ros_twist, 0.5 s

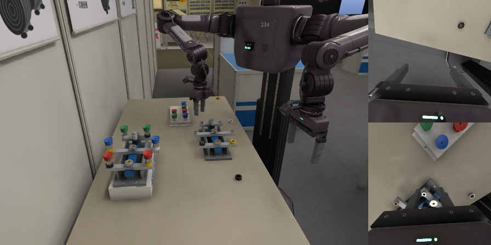R 314 -174 113, 0 0 -100, -98 -21 0, 46. L 436 382 191, 0 0 -100, -52 -86 0, 110. Base. Camera 1149 624 609, -61 -66 -44, -73 68 -2

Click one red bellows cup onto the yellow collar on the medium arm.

right_twist: {linear: {x: -0.014, y: -0.261, z: -0.015}, angular: {x: 0.00, y: 0.00, z: 0.00}}
right_gripper: {position: 0.046}
left_twist: {linear: {x: 0.000, y: -0.001, z: 0.000}, angular: {x: 0.00, y: 0.00, z: 0.00}}
left_gripper: {position: 0.110}
cmd_vel: {linear: {x: 0.000, y: 0.000}, angular: {z: 0.000}}
